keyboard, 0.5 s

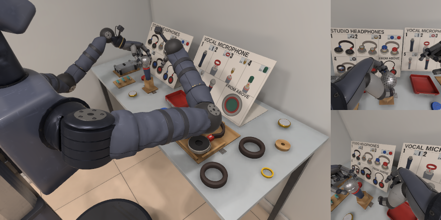R -28 429 904, -49 74 45, 67 0 74, 29, tips 15 16 124, 15 78 126, 6 44 74, -10 40 66, -22 39 60. L -147 453 1008, 48 79 -39, -65 1 -76, 44, tips 16 -11 124, 24 -71 126, 6 -70 125, -11 -43 56, -22 -42 50. Base. Camera 637, -5 62 78, 100 9 0

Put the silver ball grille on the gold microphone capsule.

R> a1 L> r1 w1 e5 x15 thumb -1 3 1 index 0 -2 1 middle -1 -1 0
